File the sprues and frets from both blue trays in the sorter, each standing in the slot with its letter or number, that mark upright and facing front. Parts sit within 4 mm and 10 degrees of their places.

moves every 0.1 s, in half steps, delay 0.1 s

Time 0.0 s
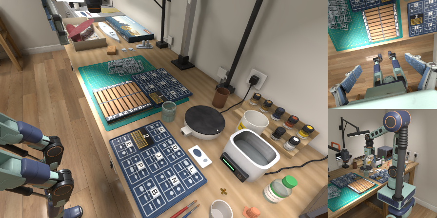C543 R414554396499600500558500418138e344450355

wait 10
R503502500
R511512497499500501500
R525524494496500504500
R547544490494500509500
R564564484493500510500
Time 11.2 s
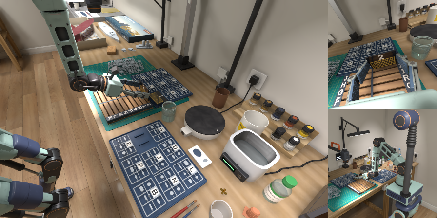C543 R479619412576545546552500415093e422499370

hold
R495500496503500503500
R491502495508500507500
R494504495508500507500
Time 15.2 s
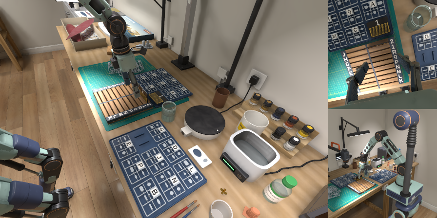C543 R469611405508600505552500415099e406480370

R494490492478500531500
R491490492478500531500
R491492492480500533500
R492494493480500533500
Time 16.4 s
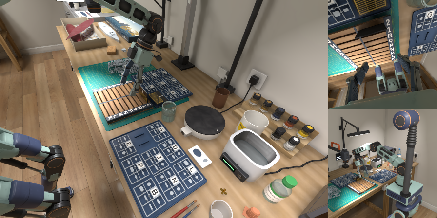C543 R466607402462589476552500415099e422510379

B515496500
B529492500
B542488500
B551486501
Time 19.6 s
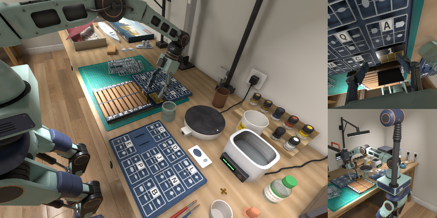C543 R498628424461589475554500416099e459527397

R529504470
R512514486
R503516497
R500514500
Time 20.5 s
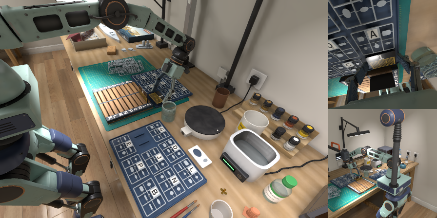C543 R502631420461589475554500416099e461531394

hold
hold
hold
hold
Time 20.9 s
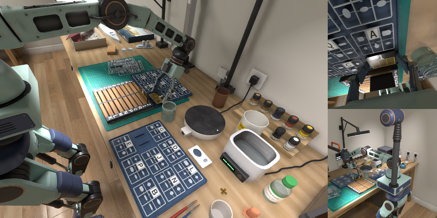C543 R502631420461589475554500416093e461531394

R500500500500500500490
hold
hold
hold
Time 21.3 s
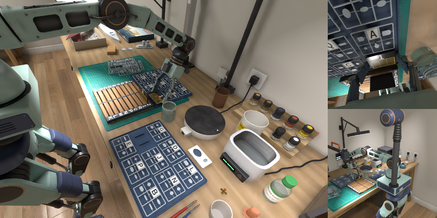C543 R502631420461589475554500416093e461531394

hold
R500488500
R500472500
R500448500
R500430500
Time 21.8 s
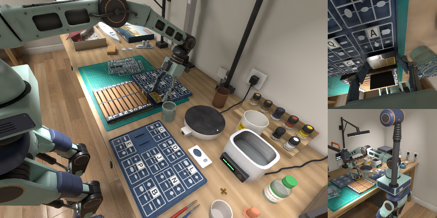C543 R502627420461589475554500416093e461526394

R500418500
R498422499
R500442500
R500464500
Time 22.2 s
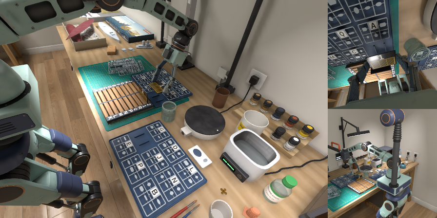C543 R502610420462589476554500416093e459516393

R500486500
R500496500
hold
R500500500
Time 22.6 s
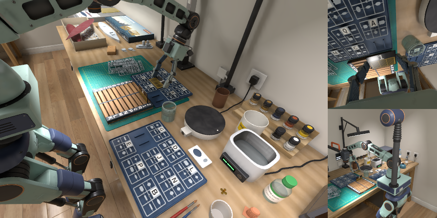C543 R502607420461589475554500416093e459515393

B498500500
B491498500
B478493500
B464489501
B453486501
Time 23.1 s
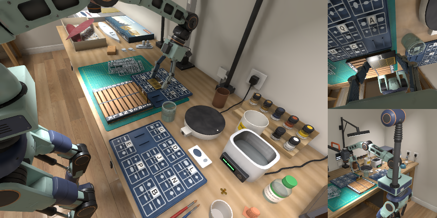C543 R497607415461589475554500416093e452516386

B449484501
B449484501
B457487501
B468490501
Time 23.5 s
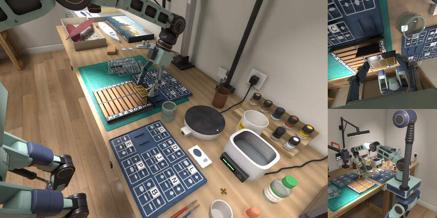C543 R484607400461589475555500416093e441515373

B485495500
hold
hold
hold
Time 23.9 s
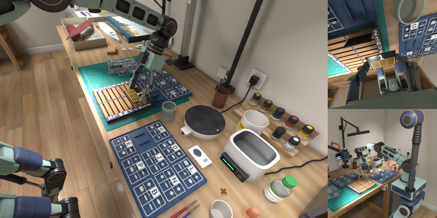C543 R478607394461589475555500416093e435515366

hold
hold
hold
R499500502504500495500
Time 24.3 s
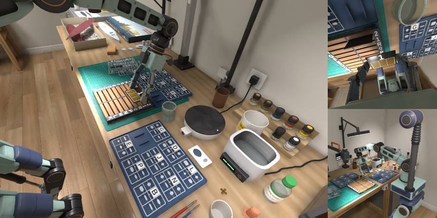C543 R478607394461589475555500416093e435515367

R499500504506500490500
R496498507512500481500
R496500510515502474500
R494500510519502469500
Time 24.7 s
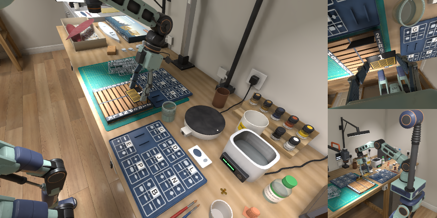C543 R477607395473595483554500416093e429501365

R495500512519500466500
R495500512519500466500
R494502513521502468500
R494504513521502468500
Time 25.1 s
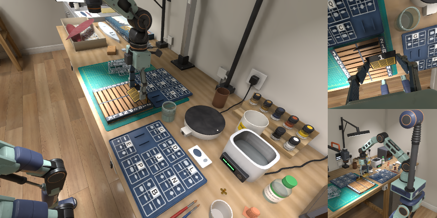C543 R476608398498600498553499415093e419484361

R497504513521500468500
R495506514521500468500
R497506513521500468500
R495504514521500468500
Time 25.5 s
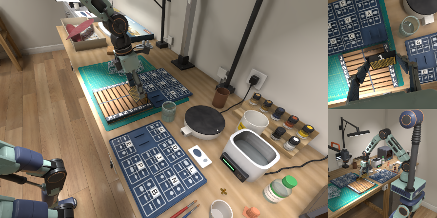C543 R475609401523596513553499415093e410475359

R495504514521500468500
R495506514521500468500
R497506513521500468500
R495508514521500468500
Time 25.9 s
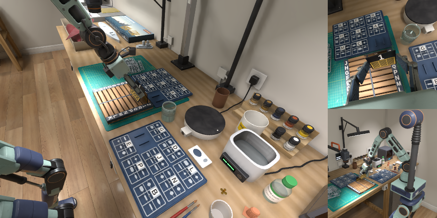C543 R473610404545585527553499415093e405474362

R497508513522500466500
R498506514521500468500
R497506516521500468500
R497508516521500468500
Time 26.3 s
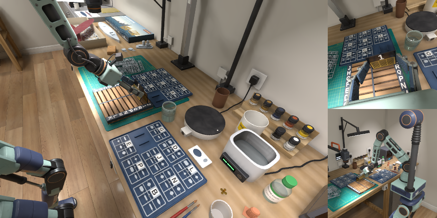C543 R473612406564567539552500415093e405481371

R497508513521500468500
R498512509517500472500
R502518507512500481500
R503526508506498490500
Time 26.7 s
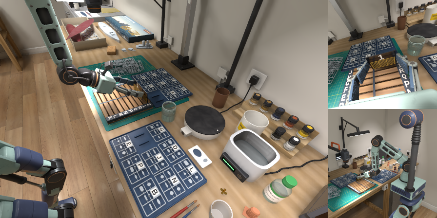C543 R472615408574549545552499415093e407491379

R503528505504498495500
R503518503
R502506501
hold
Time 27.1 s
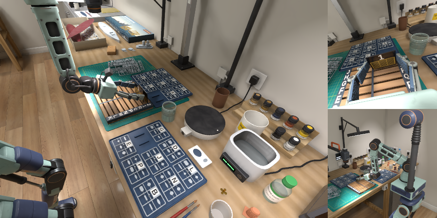C543 R473619409576545547553500415093e410500383

hold
R500502494506502505500
R499504492511502509500
R501508493508500507500
R501512498
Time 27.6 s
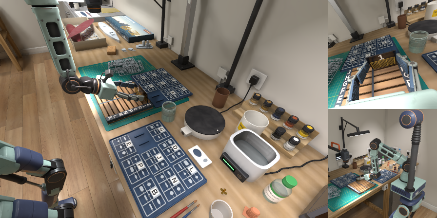C543 R473620408574546548552506415093e412500381

R501512498
R503508497
R501508498496500499500
R499512502491500495500
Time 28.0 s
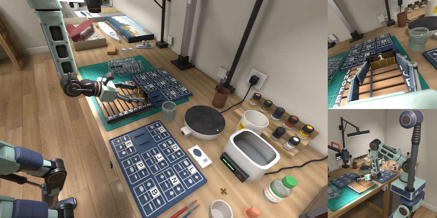C543 R473622408574546549552506415093e413502382

R497516503491500495500
R497516503495500496500
R499508502497500497500
hold
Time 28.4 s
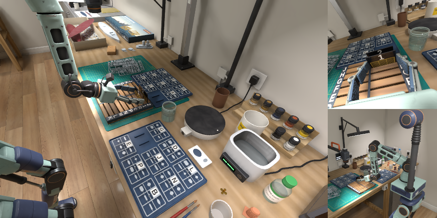C543 R473625408576546546552500415093e411505385

hold
hold
hold
hold
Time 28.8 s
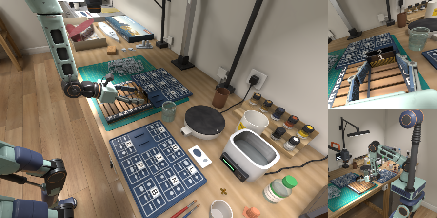C543 R473625408576546546552500415093e411505385

hold
hold
hold
hold
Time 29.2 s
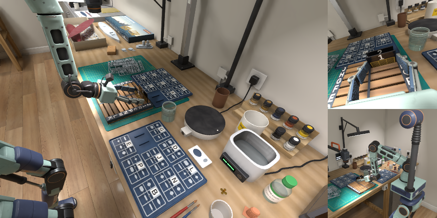C543 R473625408576546546552500415093e411505385

hold
R499502502499500502510
R499502502499500502509
hold
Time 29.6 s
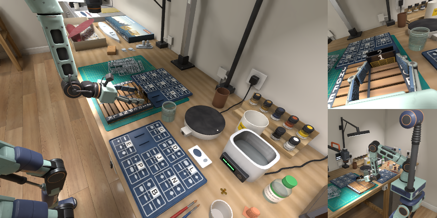C543 R472625408576547546552500415095e411505385

hold
R500496497
R491490492
R485484487499500502500
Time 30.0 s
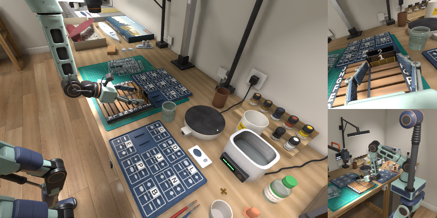C543 R472625408576547546552500415102e411504385

R487480481495502506500
R497476473489504512500
R506470463483506520500
R511462448478508526500
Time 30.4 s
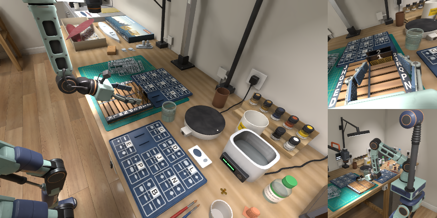C543 R470620403573554541550498414102e408492379

R513456437476508527500
R515452428478508528500
R515450425478508528500
R516450424476506530500
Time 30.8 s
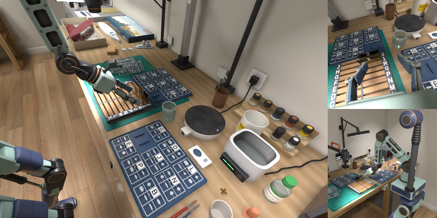C543 R473611391564572529547494412102e404476366

R518452422478506531500
R519456421478506531500
R523460419478504531500
R525468420481504531500
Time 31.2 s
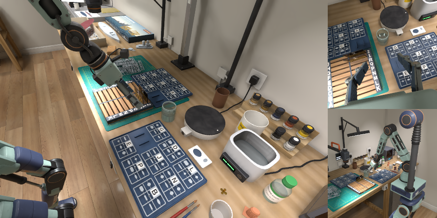C543 R477599372544589511545489411102e400463347

R528476420481504531500
R530482414479504532500
R533490414481502534500
R536496414484502534500
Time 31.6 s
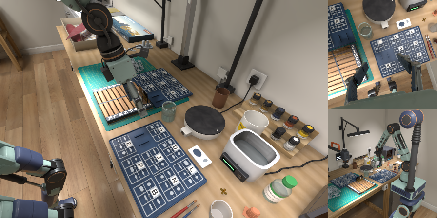C543 R483594354521598497546487412102e408465341

R537500413484502534500
R537508418485500535500
R539520428487500533500
R540538445487500533460
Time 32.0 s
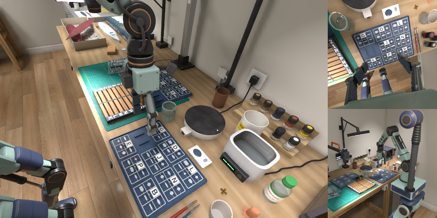C543 R490594338498599487548490413102e420473339

R539558471489498533460
R539574492491496532460
R536580505492496527460
R530580511492496525460
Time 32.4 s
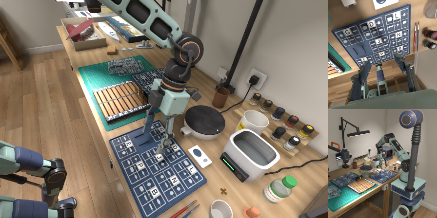C543 R499606330473594480551496414075e440498338

R518562510494498516460
R509542505498500506467
R503520503
hold
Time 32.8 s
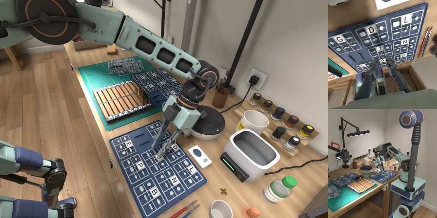C543 R503620331461589475553500415013e450524338

hold
hold
hold
hold
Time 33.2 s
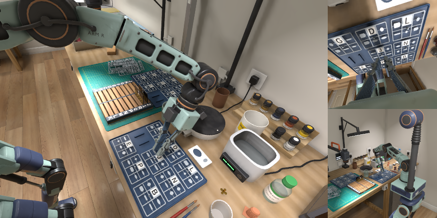C543 R503620331461589476553500415014e450524338

R502500501
hold
R502500501
hold
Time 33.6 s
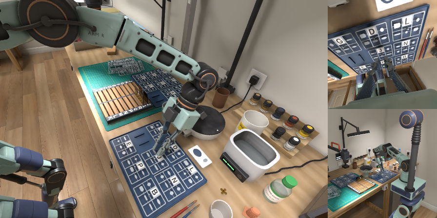C543 R503620332461589476553500415014e450524338

hold
hold
hold
hold
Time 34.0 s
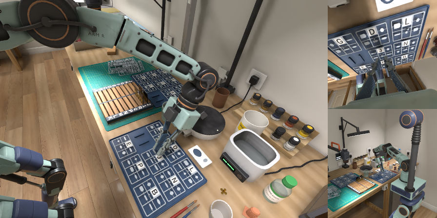C543 R504620332462589476553500415014e450524338

hold
hold
hold
R492510493
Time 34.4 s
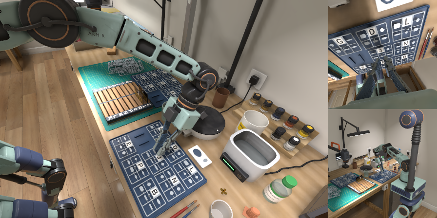C543 R504620332462589476553500415014e450524338

R485520490502498501500
R482528487
R484532488
R491532492
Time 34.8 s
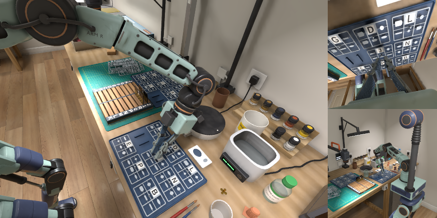C543 R501624330461589476554501416014e450523338

R497524497
R498512499
hold
R500500500
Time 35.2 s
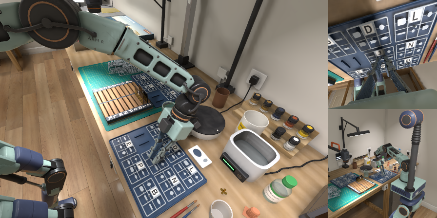C543 R499629329461589476554500416014e450524338

R500500500500498500486
hold
R500500500500500500500
hold
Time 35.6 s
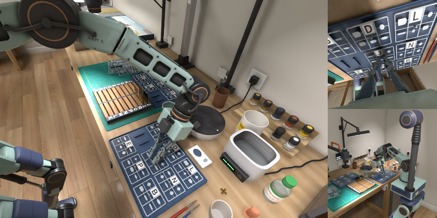C543 R499629329461589476554501416004e450524338

hold
hold
hold
hold
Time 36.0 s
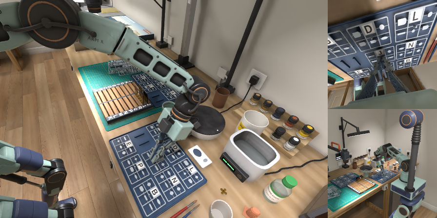C543 R500629329461589476554501416002e450524338

hold
hold
hold
hold
